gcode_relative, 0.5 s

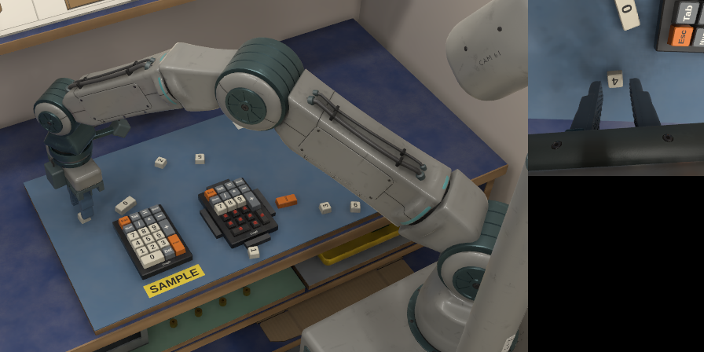R 588 393 53, 1 0 -100, -100 -8 -1, 28. Camera -366 642 1104, 58 -38 -72, -52 -85 3

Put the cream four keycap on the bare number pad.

G91 G1 X1.3 Y-0.7 Z-18.0 A0.4 B0.2 C0.0 S0.0
